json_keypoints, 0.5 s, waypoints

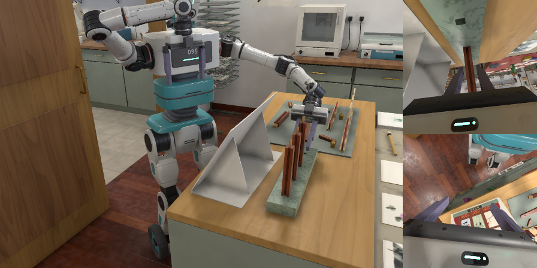R 346 -136 328, 0 0 -100, 0 100 0, 128. L 695 140 117, 48 -70 -53, 83 56 1, 40. Base. Camera 1451 -677 663, -80 43 -42, 49 87 -3
{"right": {"points": [346.3, -136.3, 448.4, 346.4, -210.0, 328.2, 346.4, -62.0, 328.5]}, "left": {"points": [637.6, 224.0, 180.4, 719.9, 157.0, 116.8, 670.3, 123.3, 116.4]}, "base": [0.0, 0.0, 0.000]}

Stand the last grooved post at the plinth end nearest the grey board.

{"right": {"points": [346.2, -136.1, 448.4, 346.3, -209.8, 328.3, 346.3, -61.8, 328.6]}, "left": {"points": [608.5, 252.5, 207.5, 693.0, 187.4, 143.4, 638.5, 150.3, 143.1]}}
